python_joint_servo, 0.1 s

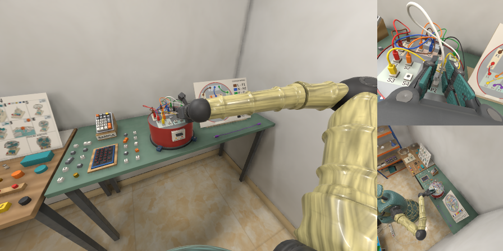R joints 126 56 66 136 -135 -67 88, 705 -169 180, 88 9 -46, 9 -100 0, 19. Torso joints 383. Base. Head -18 34. Camera 134 -28 491, 79 -26 -56, -31 -95 0
arm.servo_j([2.207, 0.981, 1.150, 2.366, -2.355, -1.164, 1.534])
arm.gripper.move(0.019)
torso.move(0.383)
base.move(0.000, 0.000, 0.000)
head.move(-0.313, 0.593)

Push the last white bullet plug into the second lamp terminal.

arm.servo_j([2.206, 0.981, 1.150, 2.366, -2.357, -1.165, 1.535])
arm.gripper.move(0.016)
